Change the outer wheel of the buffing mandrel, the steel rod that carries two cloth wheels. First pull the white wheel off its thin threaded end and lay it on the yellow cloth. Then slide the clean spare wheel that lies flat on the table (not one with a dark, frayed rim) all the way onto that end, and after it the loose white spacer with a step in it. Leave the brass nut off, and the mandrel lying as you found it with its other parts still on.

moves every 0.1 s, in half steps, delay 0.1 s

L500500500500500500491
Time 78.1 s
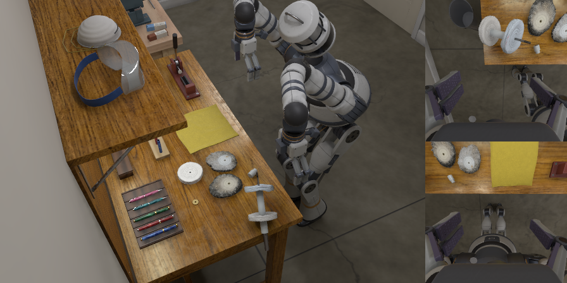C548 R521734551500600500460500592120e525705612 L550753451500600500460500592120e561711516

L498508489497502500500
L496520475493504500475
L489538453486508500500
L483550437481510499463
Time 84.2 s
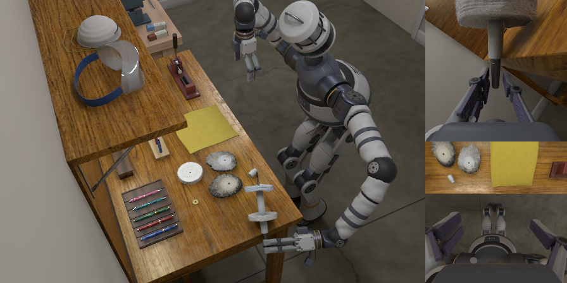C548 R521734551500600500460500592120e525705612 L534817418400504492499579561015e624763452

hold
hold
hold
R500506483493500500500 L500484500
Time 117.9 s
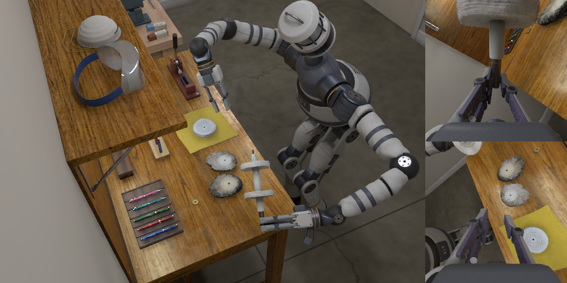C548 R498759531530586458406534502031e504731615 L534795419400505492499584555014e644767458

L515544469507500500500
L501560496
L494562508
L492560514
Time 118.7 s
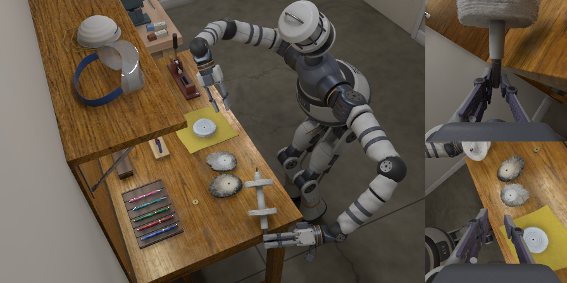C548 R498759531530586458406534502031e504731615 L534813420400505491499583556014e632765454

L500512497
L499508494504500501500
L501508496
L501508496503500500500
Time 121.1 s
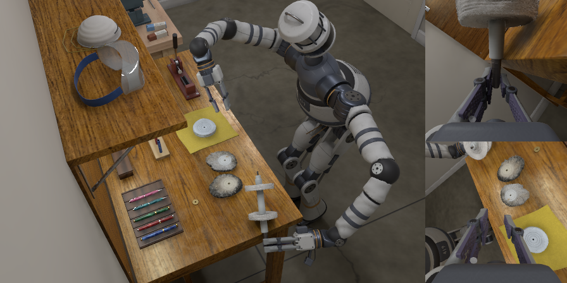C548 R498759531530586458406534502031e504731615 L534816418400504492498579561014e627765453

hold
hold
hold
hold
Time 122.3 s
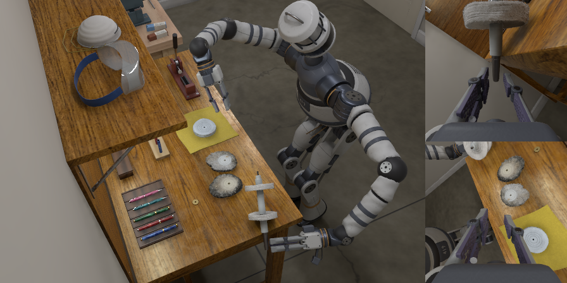C548 R498759531531586458406534502031e504731615 L544815419401505491499580560029e637766455

L569462495
L559460493
L542468493
L521482495
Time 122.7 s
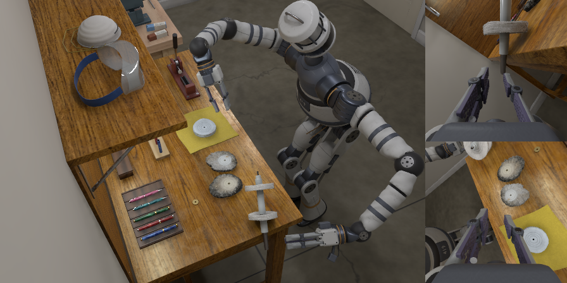C548 R498759531531586458406534502031e504731615 L554809418401505491499580559029e651768462

hold
hold
hold
hold
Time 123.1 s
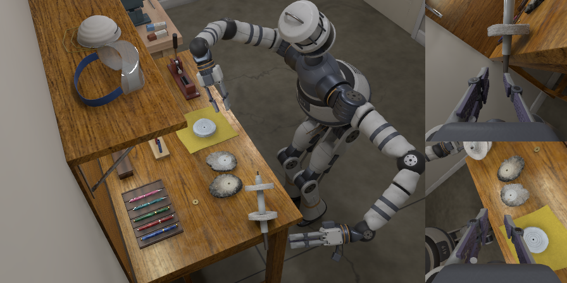C548 R498759531530586458406534502031e504731615 L555808417400505492499580560029e652768462

hold
hold
hold
hold
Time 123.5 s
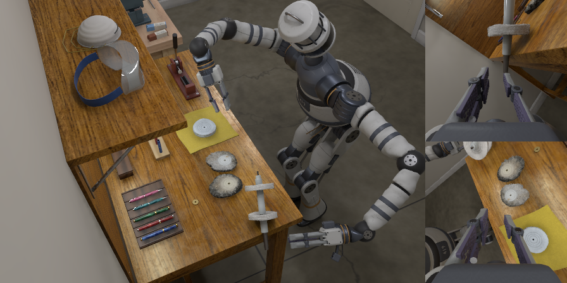C548 R498759531530586458406534502031e504731615 L555808417400505492499580560029e651768462

hold
hold
hold
hold
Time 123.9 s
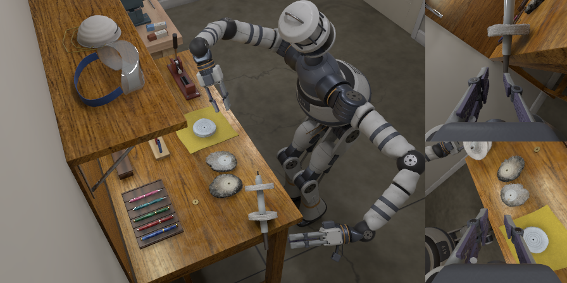C548 R498759531530586458406534502031e504731615 L555808417400505492499580560029e651768462

done
